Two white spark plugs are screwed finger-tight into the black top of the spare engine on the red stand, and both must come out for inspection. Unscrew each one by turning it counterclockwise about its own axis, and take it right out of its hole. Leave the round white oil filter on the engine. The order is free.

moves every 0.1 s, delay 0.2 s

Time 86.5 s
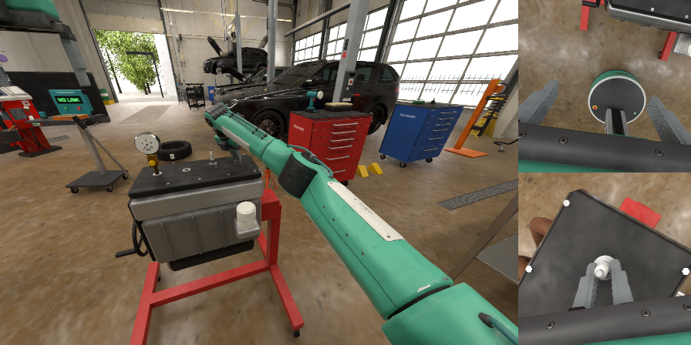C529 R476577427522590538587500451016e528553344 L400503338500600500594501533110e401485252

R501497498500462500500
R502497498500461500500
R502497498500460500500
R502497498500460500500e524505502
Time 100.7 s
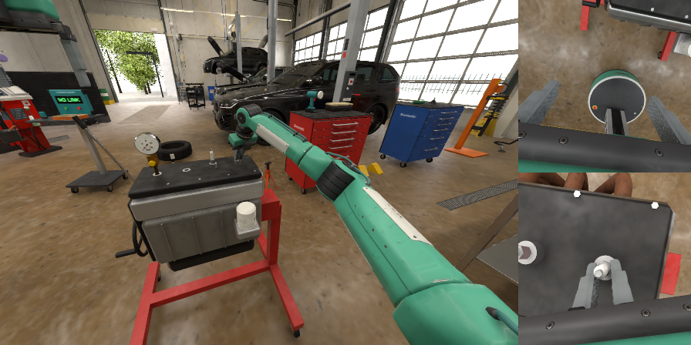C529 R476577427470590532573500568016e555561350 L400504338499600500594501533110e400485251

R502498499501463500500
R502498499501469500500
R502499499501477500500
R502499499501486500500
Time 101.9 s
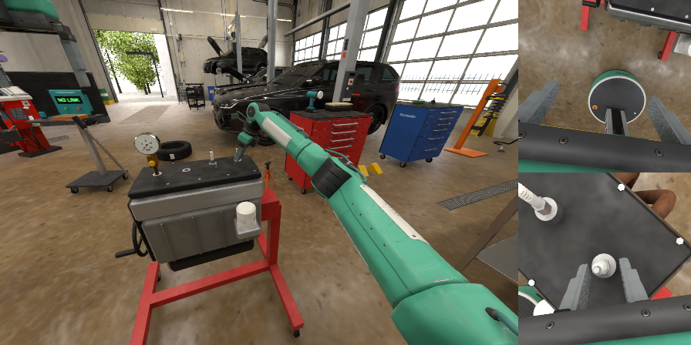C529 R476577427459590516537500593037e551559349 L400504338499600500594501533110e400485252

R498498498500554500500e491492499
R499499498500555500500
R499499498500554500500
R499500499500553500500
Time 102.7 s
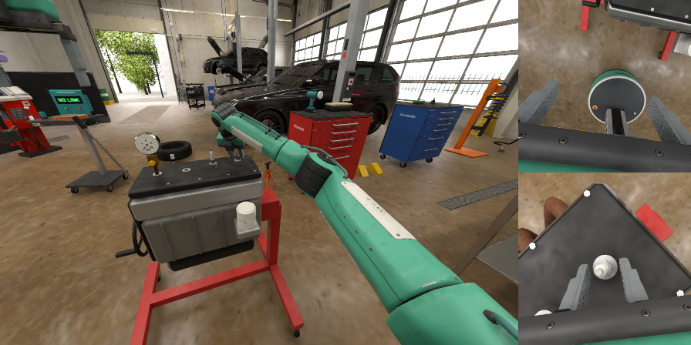C529 R476577427514590541595500468037e539555347 L400504338499600500594501533110e400485252

R502500499500510500500
R502499499500502500500
R502499499500497500500
R501498499501489500500
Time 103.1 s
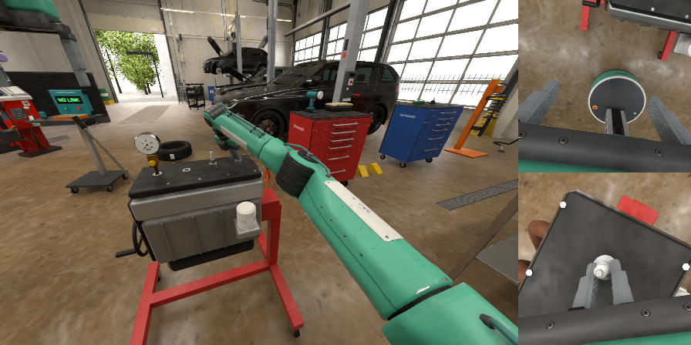C529 R476577427525590536582500443016e526552343 L400504338499600500594501533110e400485252

R501498499501482500500e523504508
R501497498500473500500
R501497498500466500500
R501497498500462500500
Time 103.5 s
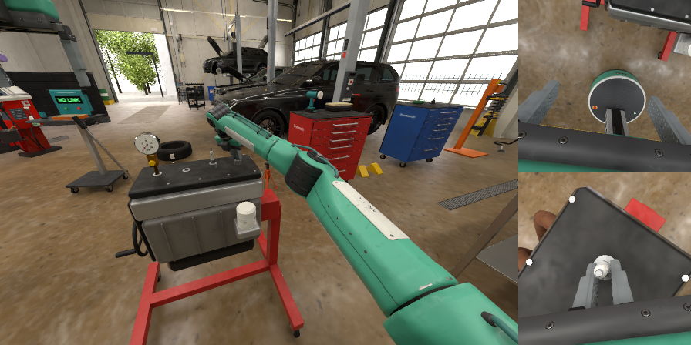C529 R476577427517590540592500460016e532554345 L400504338499600500594501533110e400485252

R502497498500460500500
R502497498500459500500e529507503
R502496498501459500500
R502496498501460500500
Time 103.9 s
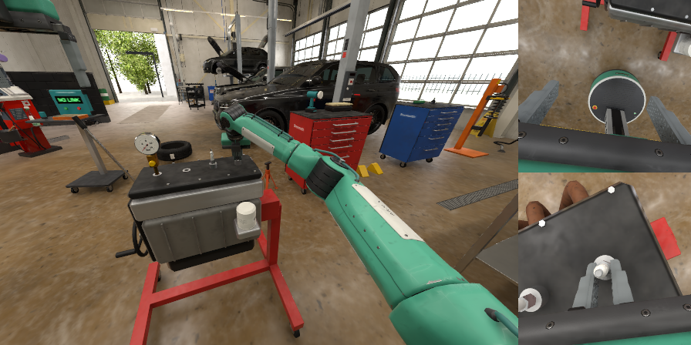C529 R476577427493590543599501515016e548558349 L400504338499600500594501533110e400485251

R502496498500460500500
R502496498500459500500
R502496499501459500500
R502497499501461500500
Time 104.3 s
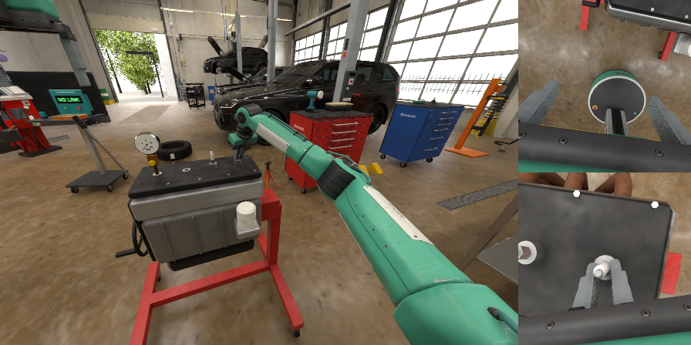C529 R476577427470590532573501568016e556561350 L400504338499600500594501533110e400485251

R502497499501463500500
R502498499501469500500
R501498499501477500500
R501498499501486500500
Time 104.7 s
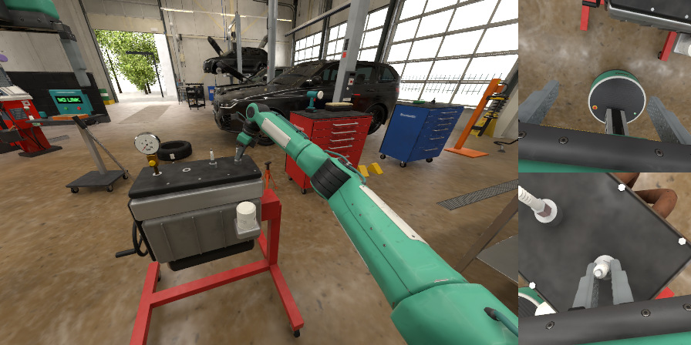C529 R476577427458590511526501597016e551560349 L400504338499600500594501533110e400485252

R502499499501493500500
hold
hold
R502498499500502500521
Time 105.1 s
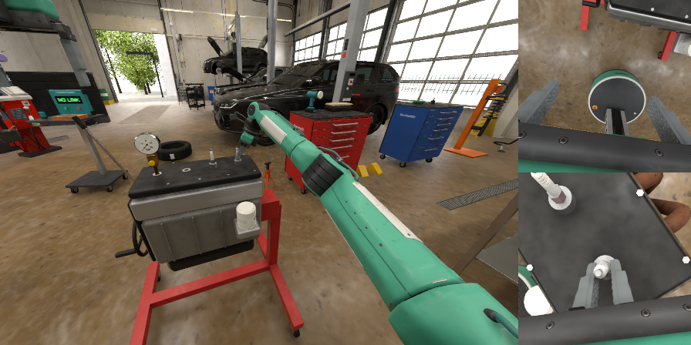C529 R476577427456590503508500600016e545556348 L400504338499600500594501533110e400485252

R502498499500506500500
R502498498500516500500e516506502
R502498498500526500500
R502497497500538500500
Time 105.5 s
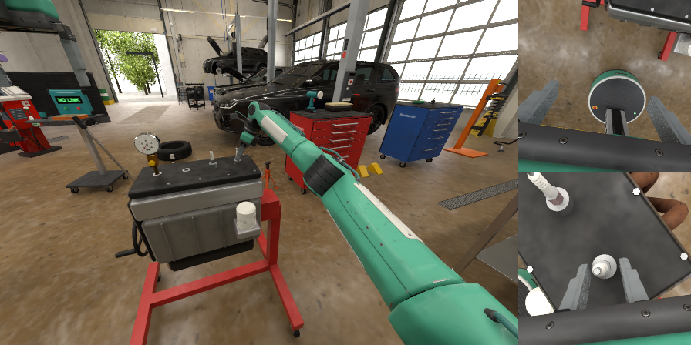C529 R476577427457590508519500598037e548558349 L400504338499600500594501533110e400485252

R501497497500547500500
R499499497500552500500
R498499498500554500500e491494499
R498499498500554500500
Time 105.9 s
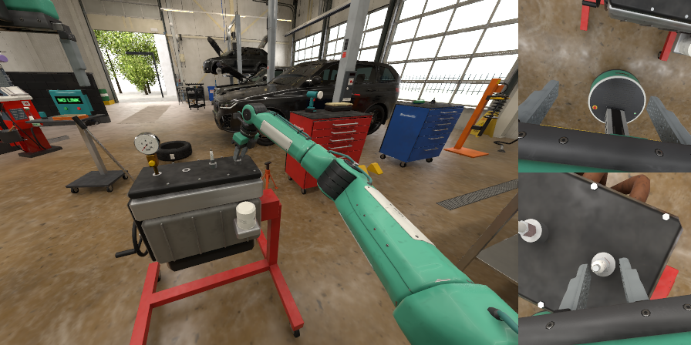C529 R477576427468590529568500574037e556560350 L400503338499600500594501533110e400485252

R499499498500554500500
R499500499500554500500
R499500500500552500500
R500500500500543500500
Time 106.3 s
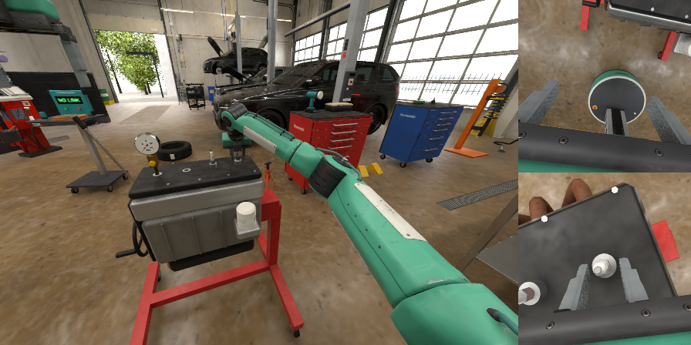C529 R476577427503590544600500493037e544557349 L400504338499600500594501533110e400485252

R501500500500533499463
R502501499500521499500
R502500498500510500500
hold
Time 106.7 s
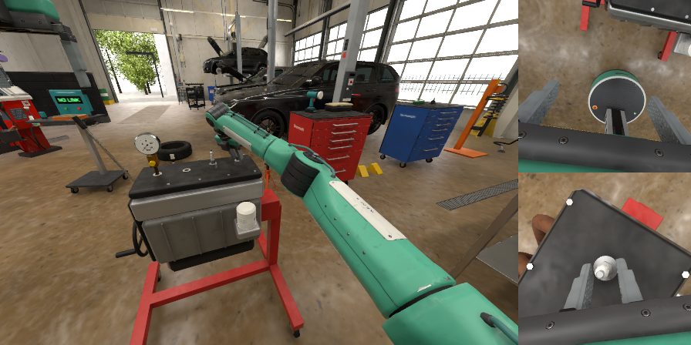C529 R476577427523590537585500448019e529553345 L400504338499600500594501533110e400485252

R501499499500497500500
R501499498500489500500e514502504
R501498498500482501500
R501498498500473500500
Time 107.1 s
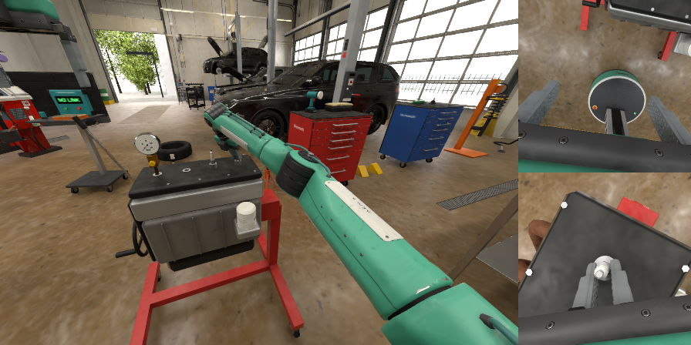C529 R476577427524590537584500446016e526552343 L400504338499600500594501533110e400485252

R501497497500466500500
R501497497500462500500
R501497497500460500500e533508505
R502497497500460500500
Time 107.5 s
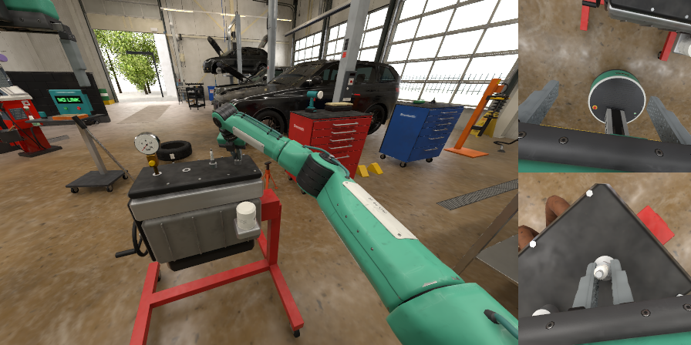C529 R476577427506590543599500486016e540555347 L400504338500600499594501533110e400485251

R502497497500460500500
R502497497500460500500
R502497497500459500500
R502497498500459500500
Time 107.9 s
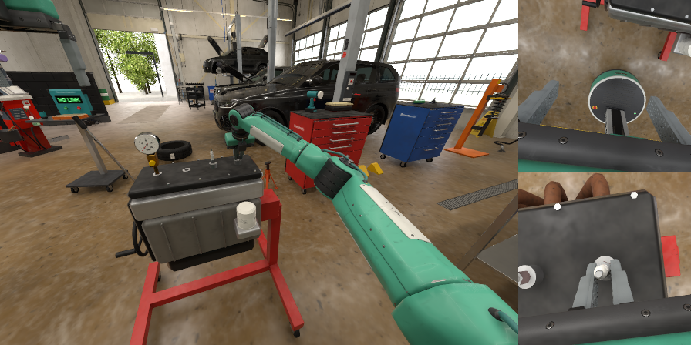C529 R476577427481590540590500543016e553559349 L400504338500600500594501533110e400485251

R503497498500460500500
R503498498500461500500
R502498499501463500500
R502499499501470499500
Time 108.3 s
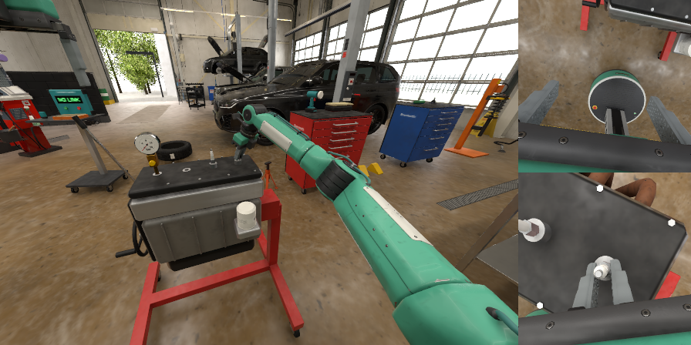C529 R476577427461590522550501587016e555561350 L400504338499600500594501533110e400485251

R502499499501478500500
R502499499500486500500
R502499499500493500521
R503499499500500500500
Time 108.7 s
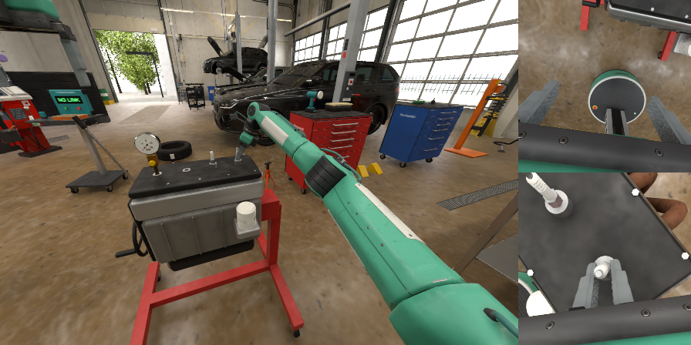C529 R476577427456590505512500599016e547558349 L400504338499600500594501533110e400485252

R503499499500506499500
R502499498500516499500e515504502
R501498498500526500500
R502497497500538500500 L501499498
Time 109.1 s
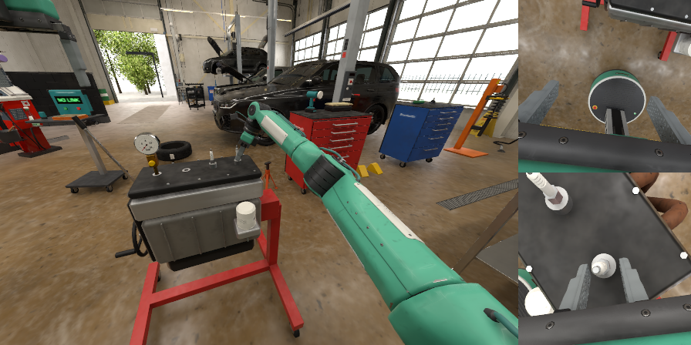C529 R476577427457590506515500599037e546557349 L400504338499600500594501533110e400485252

R501497497500547500500
R500498497500552500500
R499499497500554500500
R498499498500555500500e476489499
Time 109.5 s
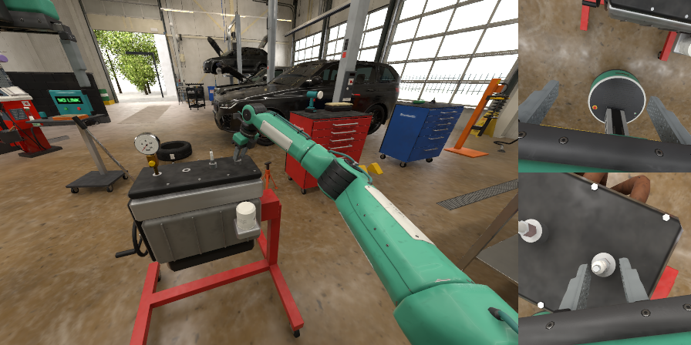C529 R476576427468590530567500574037e556560350 L400504338499600500594501533110e400485252

R498499499500555500500
R499499499500553500500
R499500499500551500500
R500500500500543500500
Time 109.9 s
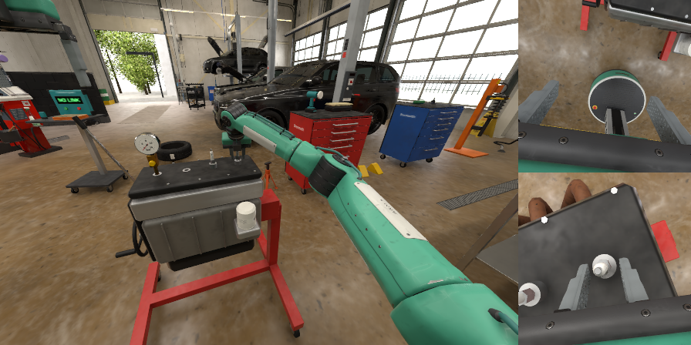C529 R476576427499590544600500503037e549557349 L400504338499600500594501533110e400485252

R501501500500534500463
R502501499500521500500
R502500499500510499500
R502499499501502500500
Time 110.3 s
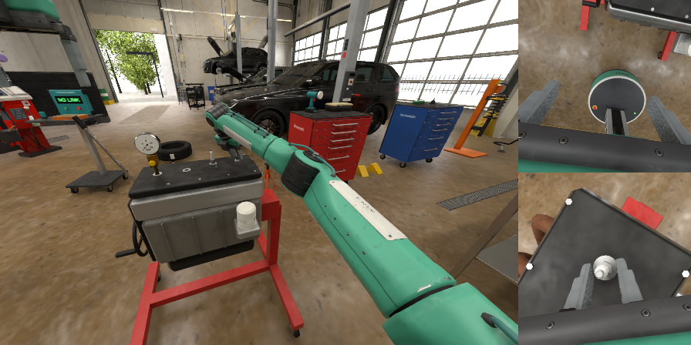C529 R476577427523590537585500447019e529552345 L400504338499600500594501533110e400485252

R501499499501497500500 L501499499
R501498498500489500500
R501498498500482500500e523504507
R501497498500473500500
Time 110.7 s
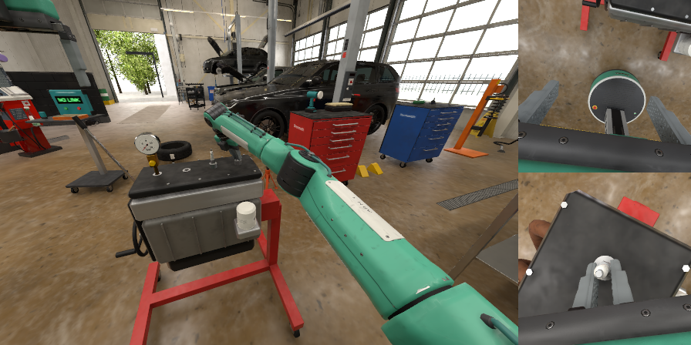C529 R476577427524590537584500446016e526552343 L400504338499600500594501533110e400485252

R501497498500466500500
R501497497500462500500
R501497497500460500500e533508505
R502497497500459500500
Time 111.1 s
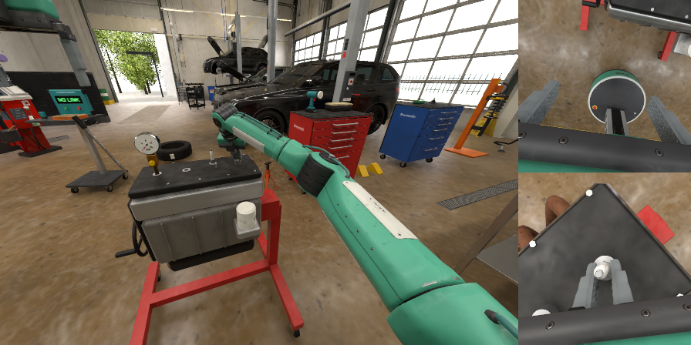C529 R476577427506590543599500486016e540555347 L400504338499600500594501533110e400485252

R502497497500459500500
R502497498500460500500
R502497498500460500500
R502497498500459500500 L500499498
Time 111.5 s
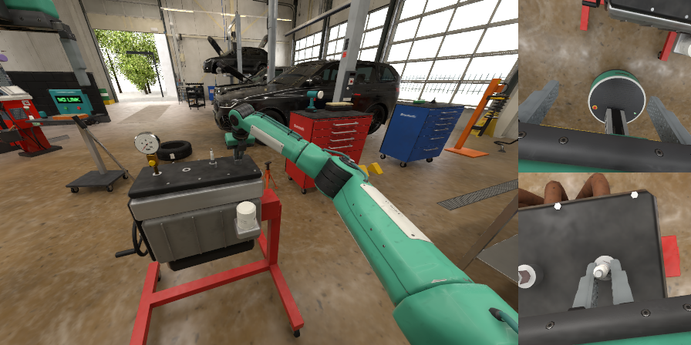C529 R476577427480590539590500544016e554559349 L400503338499600500594501533110e400485251

R503497498500460500500
R502497498501461500500
R502497499501463500500
R502498499501470500500
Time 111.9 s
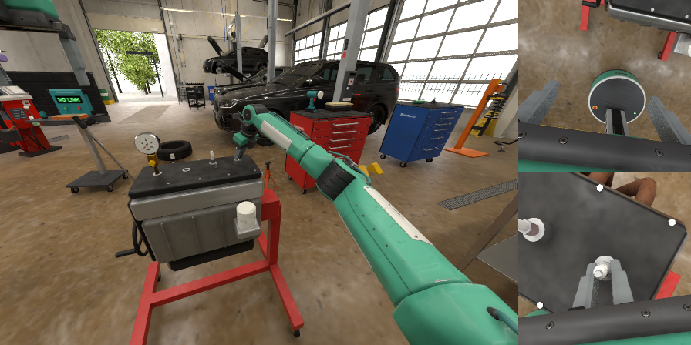C529 R476577427462590521550501587016e555561350 L400503338499600500594501533110e400485252

R502498499501478500500 L501499498
R502499499501486500500
R502499499500493500500
hold
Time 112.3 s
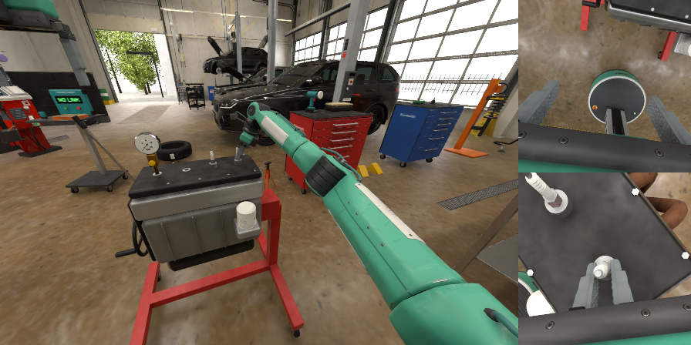C529 R476577427456590505512500599016e547558349 L400503338499600500594501533110e400485252

hold
hold
R502499499500502500521
R503498499500506500500e505499501
R503498499500516500500
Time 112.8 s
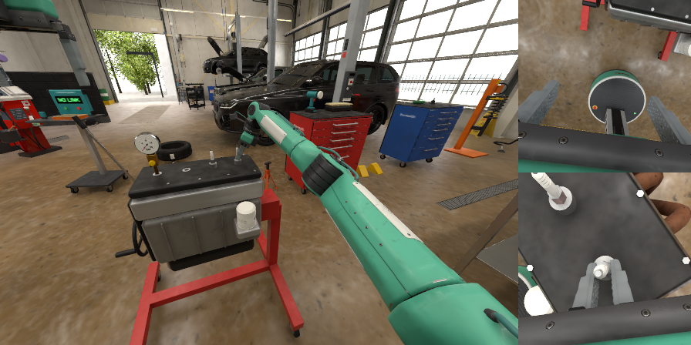C529 R476577427456590503508500600016e545556349 L400503338499600500594501533110e400485252

R502497498500526500500
R501498497500538499500
R501497497500547499500 L501499499
R500498497500552500500
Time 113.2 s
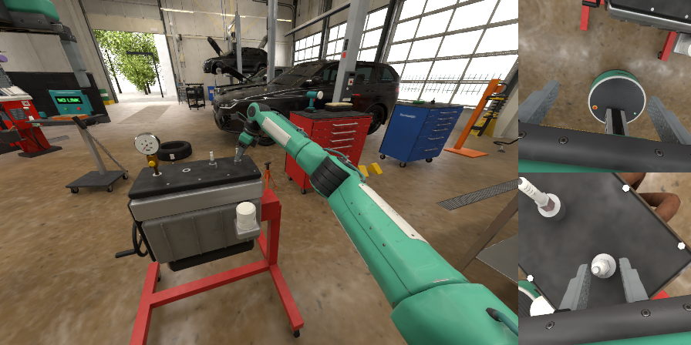C529 R476577427459590516537500593037e554560350 L400504338499600500594501533110e400485252

R499499498500554500500e491494499
R498499498500555500500
R498499498500554500500 L499500498
R499499499500553500500e456486494
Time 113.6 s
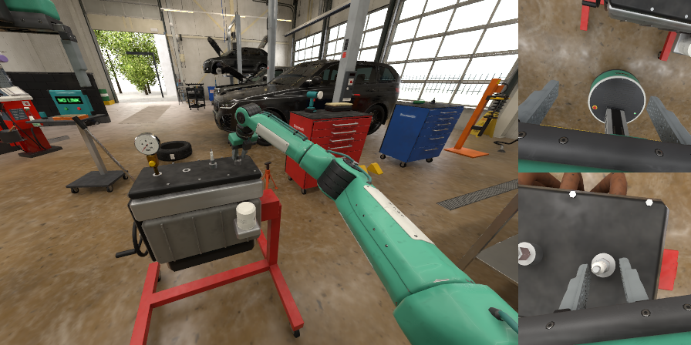C529 R476577427478590538586500551037e555559350 L400504338499600500594501533110e400485252

R500500500500551500500
R500500500501544500500 L501499499
R501501499500534500463
R502500499500520500500
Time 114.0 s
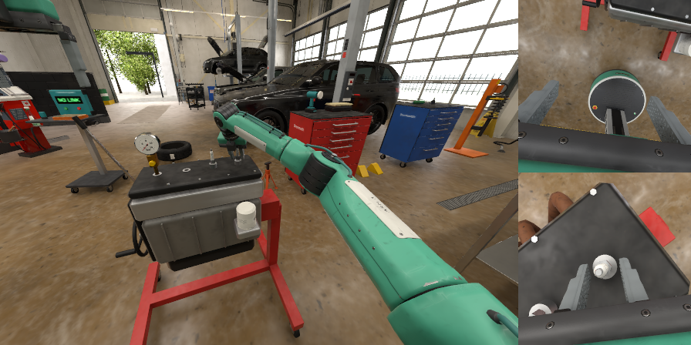C529 R476576427511590542597500475037e539554347 L400504338499600500594501533110e400485252

R502500499500510500500
R502500499500502500500
R501500499500497500500
R501499498500490500500
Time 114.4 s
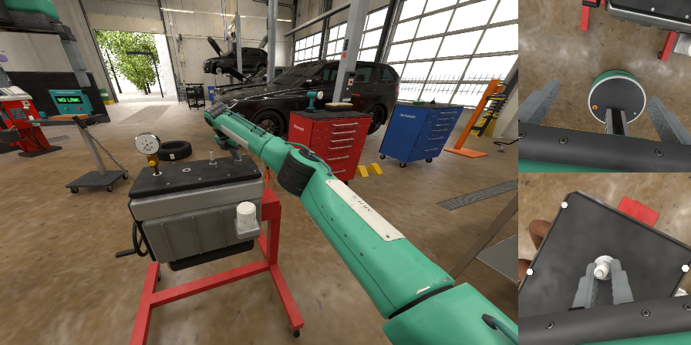C529 R476577427524590536583500444016e526551343 L400504338499600500594501533110e400485252

R501499498500482500500
R501498498500473500500e532507509
R501498498500466500500
R501498497500462500500
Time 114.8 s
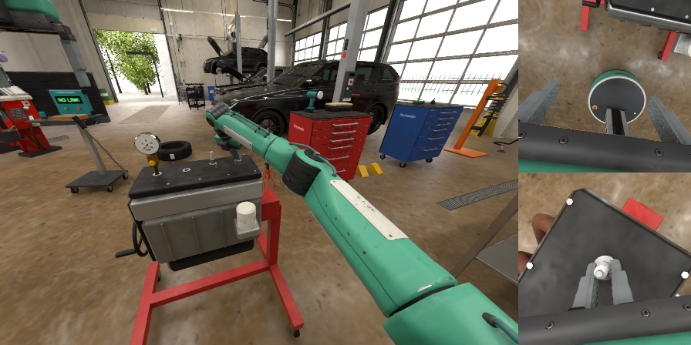C529 R476577427519590539590500456016e532553345 L400504338500600500594501533110e400485252

R502498497500460500500
R502498497500460500500e528508504
R502498498500460500500
R502498498500460500500
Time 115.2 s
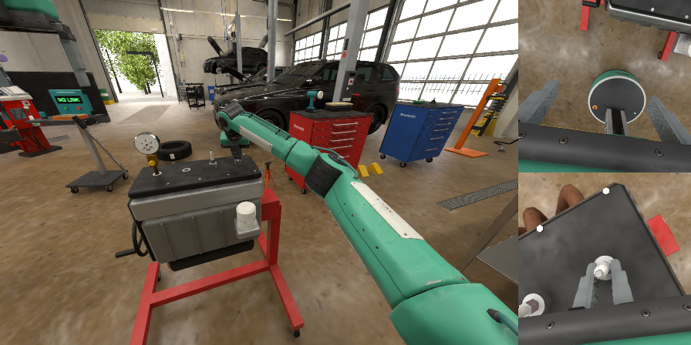C529 R476577427496590544600500508016e548557349 L400504338499600500594501533110e400485252

R502498498500460500500
R502498498500459500500
R503498498500460499500
R502498499501461499500
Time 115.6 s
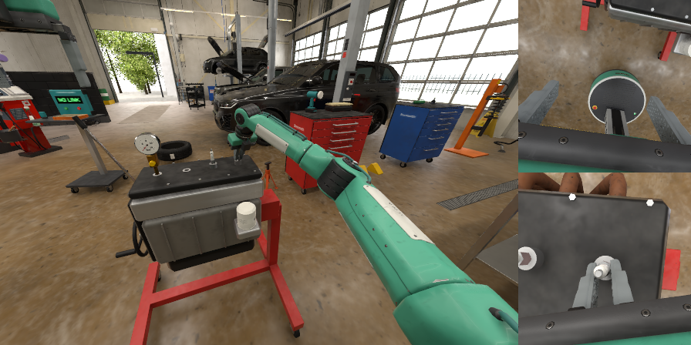C529 R476577427472590534578501563016e556560350 L400504338499600500594501533110e400485251

R502499499501463500500
R502499499501470500500
R502500499500478500500
R502500499500486500500
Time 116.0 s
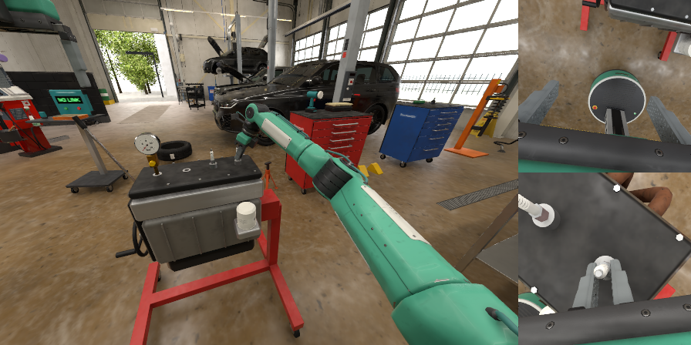C529 R476577427458590513531500595016e552559349 L400504338499600500594501533110e400485252

R502500499500493500521
R502500499500500499500
R502499499500506500500
R502498498501516500500e517505503
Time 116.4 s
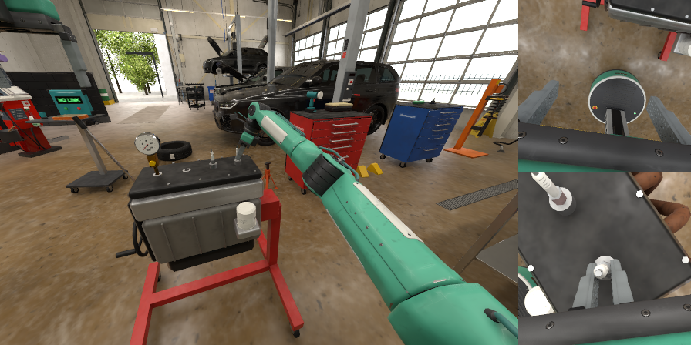C529 R476577427456590503508500600021e545556349 L400504338499600500594501533110e400485252

R502497498500526500500 L501499498e503501504
R502496497500538500500
R501496497500547500500
R500499497500552500500
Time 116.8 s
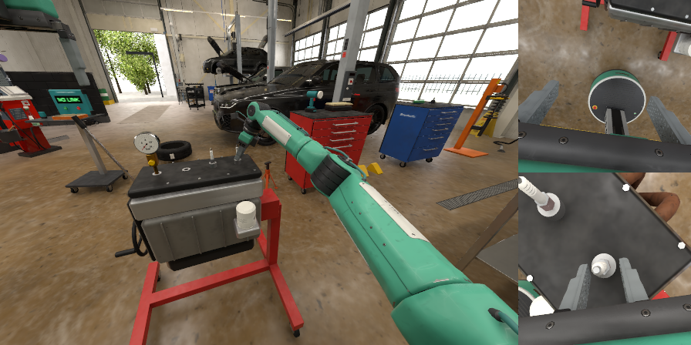C529 R476576427458590513530500595037e552557349 L400503338500600499594501533110e400485252

R498499498500554500500
R498499498500554500500
R498499498500554500500
R499500499500554500500 L500499498
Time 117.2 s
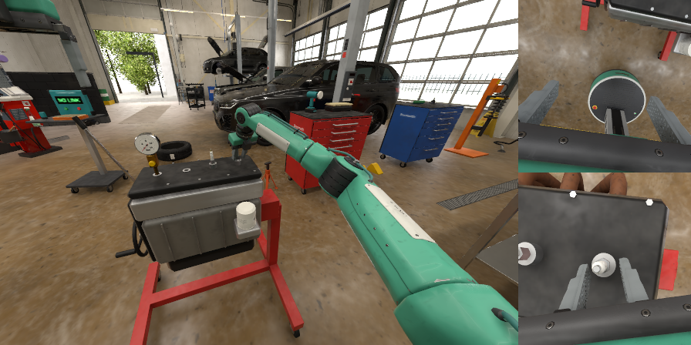C529 R476576427478590538586500550037e556558350 L400504338499600500594501533110e400485252

R500500500500551500500
R500500500500543500500
R501501500500534500463
R502501499500521500500 L501499499
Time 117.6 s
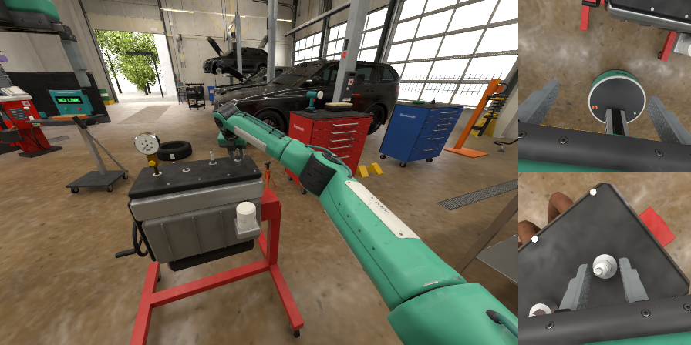C529 R476576427511590542597500475037e539554347 L400504338499600500594501533110e400485252

R502500498500510500500
R501500499500502500500
R501499499500497500500
R501499498500489500500e513501505
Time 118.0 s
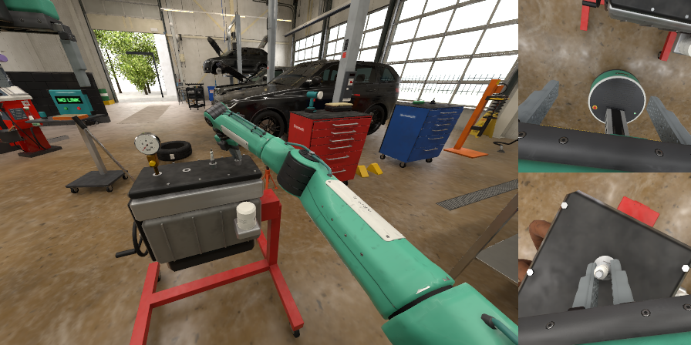C529 R476577427524590536583500444016e526551343 L400504338499600500594501533110e401485252

R501499498500482500500
R501498498500473500500
R501498497500466500500
R501497497500462500500
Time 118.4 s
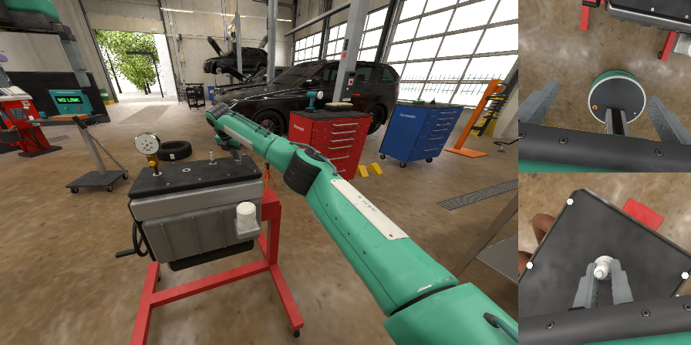C529 R476577427519590539590500456016e532552345 L400504338500600500594501533110e400485252

R501497497500461500500e532508505
R501497497500460500500
R502497497500459500500
R502497497500459500500
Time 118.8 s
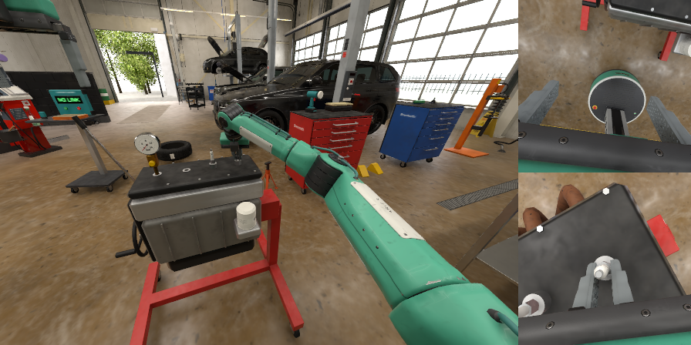C529 R476577427496590544600500508016e548556349 L400504338499600500594501533110e400485251

R502497498500460500500
R502497498500460500500
R503497498500460500500
R503498498500461500500e487493499
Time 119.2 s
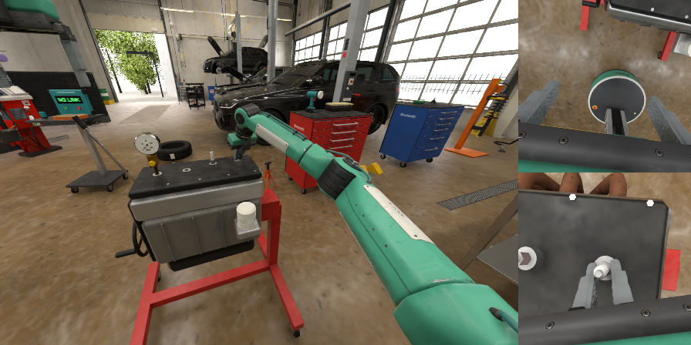C529 R476577427472590534578501563016e556560349 L400504338499600500594501533110e400485251

R502498499501463500500
R502499499501470499500
R502499499501478499500
R502499499500486500500
